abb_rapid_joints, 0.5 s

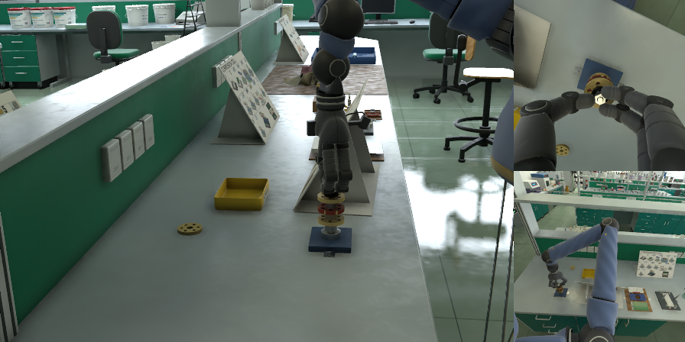R joints 120 22 -118 125 -61 14 99, 587 -27 123, 0 1 -100, -2 100 1, 7, tips 0 -18 159, 15 12 161, -15 10 160. Torso joints 683. Camera 898 1280 590, -11 -95 -30, -99 12 -3
MoveAbsJ [119.8,21.9,-117.8,125.2,-61.3,13.8,98.6], vmax, fine, tool0;
g_MoveTo 6.5;
Set_thumb [0.0,-18.0,159.0];
Set_index [15.2,11.6,160.7];
Set_middle [-15.2,10.3,160.1];
Set_torso [683.3];

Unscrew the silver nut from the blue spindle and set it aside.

MoveAbsJ [121.8,20.7,-120.8,125.0,-58.1,14.5,48.6], vmax, fine, tool0;
g_MoveTo 0.0;
Set_thumb [0.0,-12.1,155.6];
Set_index [15.2,8.0,157.8];
Set_middle [-15.2,7.6,158.2];
Set_torso [684.2];
